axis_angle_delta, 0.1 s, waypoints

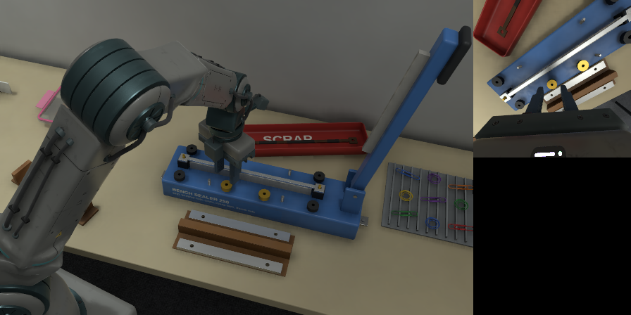R 487 -142 110, 0 -1 -100, -30 -96 1, 34. Base. Camera -138 -466 951, 60 29 -75, 45 -89 2

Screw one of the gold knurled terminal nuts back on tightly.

position: -0.1 0.2 -3.6; rotation: 0.32 0.19 -0.93 0.5
base: 0.0 0.0 0.0
